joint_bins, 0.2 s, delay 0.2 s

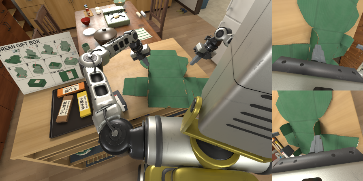R joints 82 29 -77 62 102 -82 25, 571 -128 104, -1 44 -90, 9 -90 -43, 0. L joints 95 33 -103 64 122 -70 24, 567 149 99, 0 -43 -90, -1 -90 43, 0. Torso joints 400. Base. Camera -43 149 662, 58 8 -81, 7 -100 -5

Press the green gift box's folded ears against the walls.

132 125 120 146 129 133 104 0 137 133 123 151 122 120 101 93 127 128 128 128
